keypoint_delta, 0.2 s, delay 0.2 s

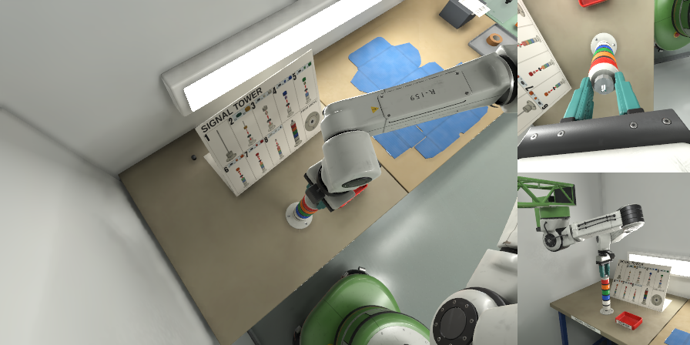R 155 601 152, 0 100 0, 55 0 -84, 35. Base. Camera 860, 2 94 33, 100 -2 0

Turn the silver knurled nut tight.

R500500500477500466523500532
